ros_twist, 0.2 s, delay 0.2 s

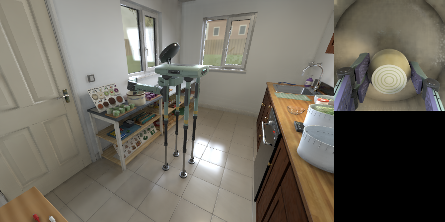R 672 -8 854, 0 0 -100, -98 20 0, 56. Base. Camera -627 1330 1467, 47 -78 -41, -86 -52 -1

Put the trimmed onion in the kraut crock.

twist: {linear: {x: 0.001, y: -0.002, z: -0.042}, angular: {x: 0.00, y: 0.00, z: 0.00}}
gripper: {position: 0.043}
cmd_vel: {linear: {x: 0.000, y: 0.000}, angular: {z: 0.00}}
